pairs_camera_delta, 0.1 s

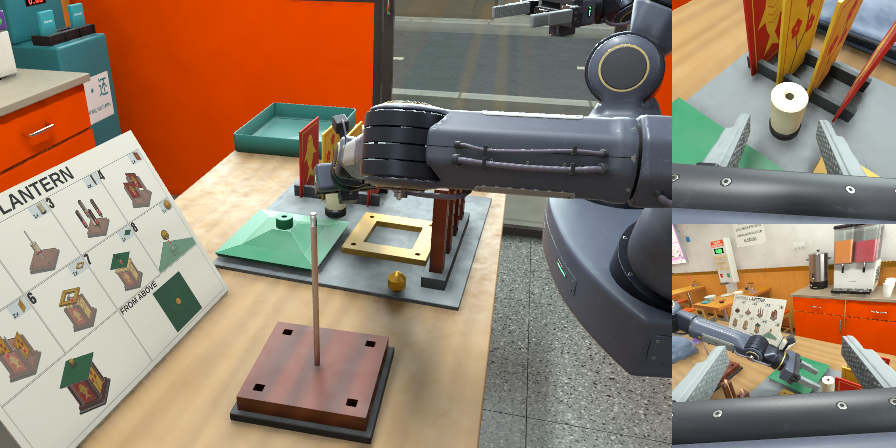R 319 -366 1134, -94 21 -25, -32 -40 86, 110. L 3 -69 1249, -16 16 98, 98 -10 17, 64. Base. Camera 582, -1 -89 -45

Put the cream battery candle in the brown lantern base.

R: position x=+0 y=+0 z=+0 rotation rx=+0.1 ry=+0.0 rz=+0.1 | L: position x=-3 y=+3 z=+29 rotation rx=+0.0 ry=-0.2 rz=-0.1
